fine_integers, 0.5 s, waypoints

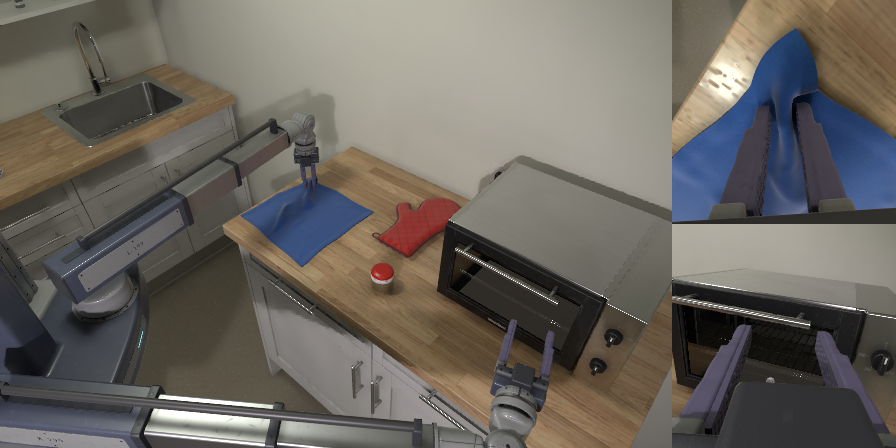R 953 -69 1171, 45 89 3, 89 -45 0, 53. L 512 764 925, 0 0 -100, 100 -2 0, 20. Camera 625 -594 1905, -2 76 -65, 100 -2 -5
95280,-6935,117085,-15181,-9282,-15664,5328,51204,76413,92518,22451,21937,-58,2015

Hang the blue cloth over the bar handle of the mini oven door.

95304,-6885,117094,-15210,-9298,-15642,5328,51226,76413,92498,22449,21955,-48,1345
